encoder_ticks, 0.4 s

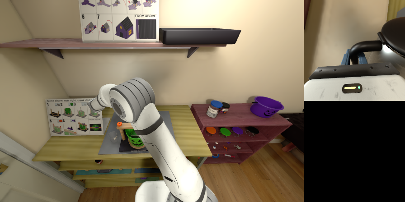R joints -48 34 93 -89 77 16, 631 310 340, 84 -52 -16, -31 -22 -93, 23. Torso joints 544. Base. Camera 12 147 728, 79 -4 -61, -4 -100 0
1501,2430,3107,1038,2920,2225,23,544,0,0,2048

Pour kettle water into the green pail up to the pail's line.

1497,2415,3126,1027,2931,2261,10,544,0,0,2048
